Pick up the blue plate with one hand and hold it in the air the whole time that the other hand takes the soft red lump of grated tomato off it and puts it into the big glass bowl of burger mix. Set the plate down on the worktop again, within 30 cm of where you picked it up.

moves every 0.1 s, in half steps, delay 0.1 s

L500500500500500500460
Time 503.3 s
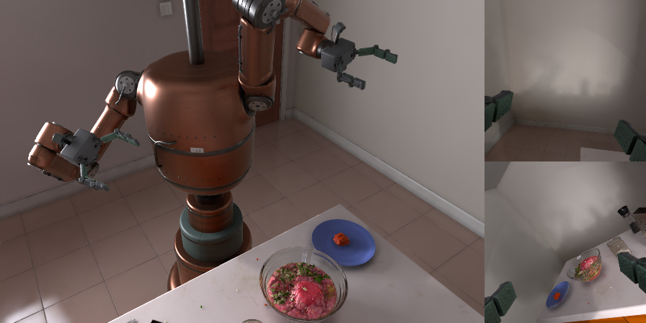C536 R417653461588507454455543422138e343716544 L598608506565507425426525438138e510556498

L502506499499500504460
L504518494500502511460
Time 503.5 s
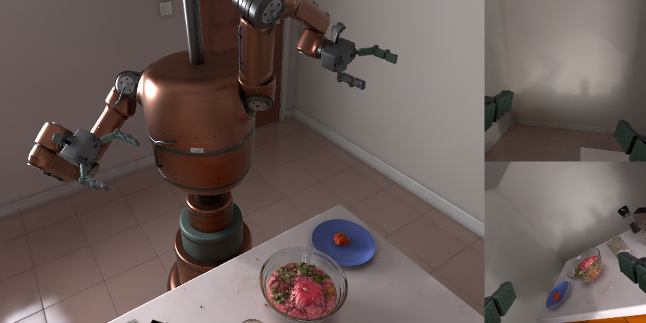C536 R417653461588507454455543422138e343716544 L598608506565507425426525438135e510556498

L509534490500506523460
L514550485499508534460
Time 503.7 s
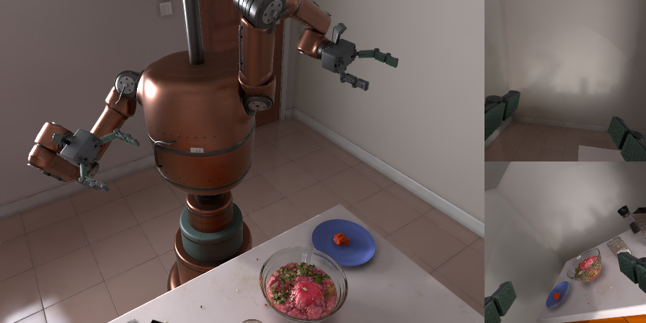C536 R417653461588507454455543422138e343716544 L598609506564509424424522438120e511556498

L517562481499510540460
L518570479501510544460
